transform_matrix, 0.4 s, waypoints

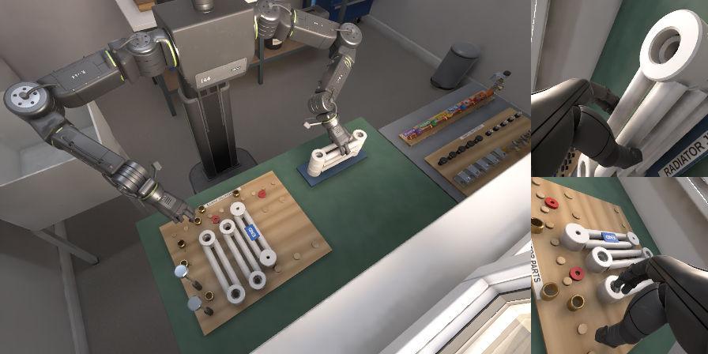R 438 -330 899, 0 0 -100, 82 57 0, 54, tips 13 6 105, 20 72 106, 5 72 106, -8 34 55, -18 33 50. L 488 284 886, 0 38 -92, -100 3 2, 50, tips 12 -8 105, 20 -70 105, 5 -72 105, -9 -35 47, -18 -35 43. Base. Camera 854 -307 1642, -45 31 -84, 54 84 2
right matrix: -0.572 0.821 -0.003 0.438 0.821 0.572 0.000 -0.330 0.001 -0.002 -1.000 0.899; gripper: 0.054; thumb: 0.013 0.006 0.105; index: 0.020 0.072 0.106; middle: 0.005 0.072 0.106; ring: -0.008 0.034 0.055; little: -0.018 0.033 0.050
left matrix: -0.035 -0.999 -0.004 0.488 -0.923 0.031 0.383 0.284 -0.382 0.018 -0.924 0.886; gripper: 0.050; thumb: 0.012 -0.008 0.105; index: 0.020 -0.070 0.105; middle: 0.005 -0.072 0.105; ring: -0.009 -0.035 0.047; little: -0.018 -0.035 0.043
base: 0.000 0.000 0.000

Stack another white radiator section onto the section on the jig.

right matrix: -0.610 0.792 -0.005 0.473 0.792 0.610 0.002 -0.371 0.004 -0.003 -1.000 0.863; gripper: 0.055; index: 0.020 0.073 0.106; middle: 0.005 0.073 0.106; ring: -0.008 0.034 0.054; little: -0.018 0.033 0.049
left matrix: -0.035 -0.999 -0.004 0.487 -0.927 0.031 0.374 0.281 -0.373 0.017 -0.928 0.912; gripper: 0.057; thumb: 0.012 -0.004 0.105; index: 0.020 -0.072 0.106; middle: 0.005 -0.073 0.105; ring: -0.009 -0.034 0.048; little: -0.018 -0.034 0.043
